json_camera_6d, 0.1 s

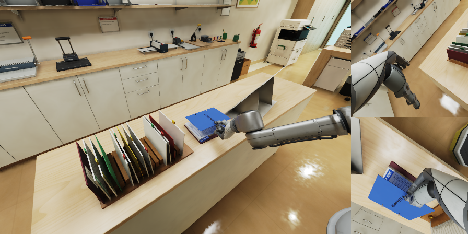R 215 37 778, -47 -35 81, 10 89 44, 0, tips 18 45 133, 18 56 135, 7 48 68, -11 46 60. L -574 66 253, 0 79 61, 25 60 -76, 104, tips 9 10 133, 25 -112 135, 6 -113 135, -11 -113 131. Base. Head -14 38. Camera 587, 0 -79 -62
{"right": {"position": [0.215, 0.037, 0.778], "rotation": [0.879, -0.282, 0.385, 0.096, 0.895, 0.436], "gripper": 0.000, "thumb": [0.018, 0.045, 0.133], "index": [0.018, 0.056, 0.135], "middle": [0.007, 0.048, 0.068], "ring": [-0.011, 0.046, 0.060]}, "left": {"position": [-0.574, 0.066, 0.253], "rotation": [0.969, -0.152, 0.193, 0.246, 0.595, -0.765], "gripper": 0.104, "thumb": [0.009, 0.010, 0.133], "index": [0.025, -0.112, 0.135], "middle": [0.006, -0.113, 0.135], "ring": [-0.011, -0.113, 0.131]}, "base": [0.000, 0.000, 0.000], "head": [-0.243, 0.662]}

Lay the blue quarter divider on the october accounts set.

{"right": {"position": [0.214, 0.040, 0.779], "rotation": [0.879, -0.282, 0.384, 0.098, 0.896, 0.433], "gripper": 0.000, "thumb": [0.022, 0.082, 0.111], "index": [0.027, 0.015, 0.108], "middle": [0.007, 0.048, 0.068], "ring": [-0.011, 0.046, 0.060]}, "left": {"position": [-0.575, 0.067, 0.253], "rotation": [0.969, -0.153, 0.193, 0.246, 0.595, -0.765], "gripper": 0.104, "thumb": [0.009, 0.010, 0.133], "index": [0.025, -0.112, 0.135], "middle": [0.007, -0.113, 0.135], "ring": [-0.011, -0.113, 0.131]}, "base": [0.000, 0.000, 0.000], "head": [-0.244, 0.662]}
